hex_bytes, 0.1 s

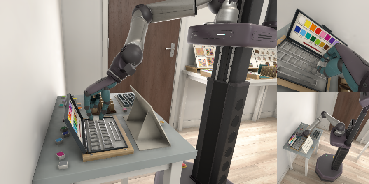R -129 247 543, -2 100 -7, -96 -4 -28, 7, tips 15 31 125, 15 62 126, 6 44 72, -10 40 64, -21 39 58. Base. Camera 300, 2 28 96, 100 -5 0

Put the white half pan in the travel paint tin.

9268178427F981F7DEFFF800800800800800800800800800800800800800800800800800800
